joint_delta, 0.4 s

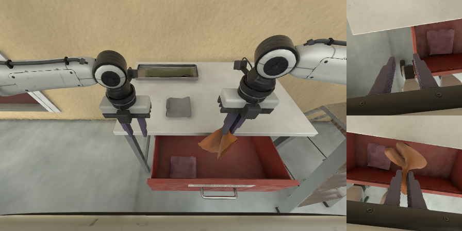R joints 95 50 -94 120 93 -87 71, 385 -186 937, 0 1 -100, -1 -100 -1, 12. L joints 89 38 -94 115 88 -86 76, 394 130 905, 0 -1 -100, 0 -100 1, 41. Torso joints 363. Base. Head 0 52. Camera 145 0 1325, 62 0 -79, 0 -100 0

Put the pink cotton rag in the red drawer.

R480448482388480525440495 L505526505485508492459500 B500500500 E500500
